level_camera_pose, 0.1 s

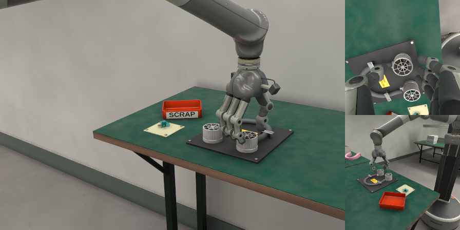R 190 437 1014, 0 100 0, -84 0 -54, 74, tips 0 -50 176, 30 47 178, 0 47 178, -30 47 178. Camera 508, -2 36 93, 100 5 0
R548609504500600500416500446074t500500500i500500500m500500500r500500500

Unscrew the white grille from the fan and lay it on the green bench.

R548614504500600500416500446074t500501500
